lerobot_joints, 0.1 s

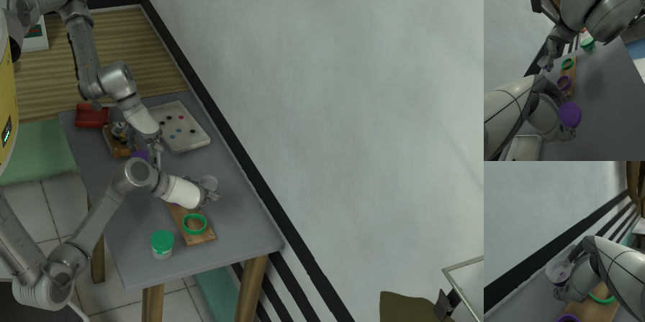R joints 20 8 -59 97 -33 -67 131, 590 88 885, 50 63 -60, 79 -62 0, 30, tips 13 17 134, 16 79 135, 7 48 68, -11 47 60. L joints 20 73 -67 139 14 -47 50, 412 228 869, 0 0 -100, -78 62 0, 51, tips 13 -15 134, 25 -83 136, 7 -82 135, -11 -46 61. Torso joints 788. Camera 455 -1177 2162, 12 73 -67, 99 -6 12
{"right_j1.pos": 19.9, "right_j2.pos": 8.1, "right_j3.pos": -58.8, "right_j4.pos": 97.1, "right_j5.pos": -32.8, "right_j6.pos": -67.2, "right_j7.pos": 130.8, "right_grip.pos": 29, "right_thumb_x.pos": 13.1, "right_thumb_y.pos": 17.2, "right_thumb_z.pos": 134.0, "right_index_x.pos": 16.3, "right_index_y.pos": 79.4, "right_index_z.pos": 135.3, "right_middle_x.pos": 6.6, "right_middle_y.pos": 48.5, "right_middle_z.pos": 68.3, "right_ring_x.pos": -10.7, "right_ring_y.pos": 46.7, "right_ring_z.pos": 60.4, "left_j1.pos": 20.0, "left_j2.pos": 73.2, "left_j3.pos": -66.9, "left_j4.pos": 139.0, "left_j5.pos": 14.2, "left_j6.pos": -46.6, "left_j7.pos": 50.3, "left_grip.pos": 49, "left_thumb_x.pos": 12.8, "left_thumb_y.pos": -15.2, "left_thumb_z.pos": 134.0, "left_index_x.pos": 25.5, "left_index_y.pos": -83.2, "left_index_z.pos": 135.8, "left_middle_x.pos": 6.9, "left_middle_y.pos": -81.8, "left_middle_z.pos": 135.4, "left_ring_x.pos": -10.6, "left_ring_y.pos": -46.0, "left_ring_z.pos": 60.6, "t1.pos": 787.8}

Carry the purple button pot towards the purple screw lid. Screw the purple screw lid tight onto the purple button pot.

{"right_j1.pos": 16.0, "right_j2.pos": 8.2, "right_j3.pos": -62.4, "right_j4.pos": 100.8, "right_j5.pos": -36.2, "right_j6.pos": -68.9, "right_j7.pos": 131.0, "right_grip.pos": 15, "right_thumb_x.pos": 13.6, "right_thumb_y.pos": 25.9, "right_thumb_z.pos": 132.9, "right_index_x.pos": 17.5, "right_index_y.pos": 70.8, "right_index_z.pos": 134.2, "right_middle_x.pos": 6.6, "right_middle_y.pos": 48.5, "right_middle_z.pos": 68.9, "right_ring_x.pos": -10.7, "right_ring_y.pos": 46.0, "right_ring_z.pos": 60.8, "left_j1.pos": 20.5, "left_j2.pos": 71.7, "left_j3.pos": -65.6, "left_j4.pos": 140.0, "left_j5.pos": 14.0, "left_j6.pos": -51.3, "left_j7.pos": 54.1, "left_grip.pos": 35, "left_thumb_x.pos": 13.8, "left_thumb_y.pos": -24.4, "left_thumb_z.pos": 133.2, "left_index_x.pos": 24.8, "left_index_y.pos": -78.9, "left_index_z.pos": 135.4, "left_middle_x.pos": 6.9, "left_middle_y.pos": -77.0, "left_middle_z.pos": 134.3, "left_ring_x.pos": -10.6, "left_ring_y.pos": -45.2, "left_ring_z.pos": 61.0, "t1.pos": 787.6}
